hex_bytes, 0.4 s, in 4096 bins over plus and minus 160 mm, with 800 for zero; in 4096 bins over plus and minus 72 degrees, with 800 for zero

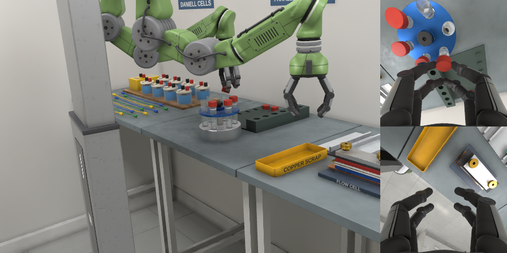R 279 300 1065, 0 100 0, 97 0 -24, 42, tips 19 -28 146, 18 29 146, -18 29 147, -18 -29 147. L 128 336 1603, 6 100 1, -20 0 98, 24, tips 19 20 146, 18 -20 146, -18 -6 141, -18 6 141. Base. Camera 508, -2 29 96, 100 8 0

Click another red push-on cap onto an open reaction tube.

800800800800800800AA58008008008008008008008008008008008008217FB831800800800EC4800800800800800800800800800800800800800800800
